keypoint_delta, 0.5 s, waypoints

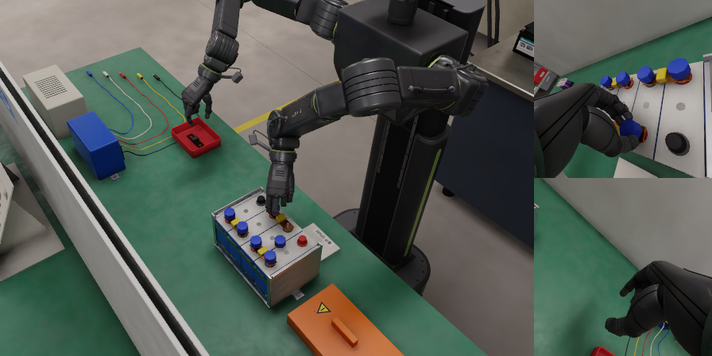R -185 838 1071, 0 100 0, -79 0 -61, 22, tips 12 15 105, 13 63 105, 5 36 62, -8 34 55, -18 33 50. L 17 899 806, 0 100 0, 14 0 99, 21, tips 13 -21 104, 21 -54 106, 5 -54 105, -8 -34 50, -18 -33 45. Base. Camera 1055, 0 71 71, 100 0 0

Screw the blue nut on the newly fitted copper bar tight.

R500501500502499503495499498t500500500i500500500m500500500l501500499 L499500501522501465482501537t501484496i498508497m500504498r500499498l500499498 B500500500
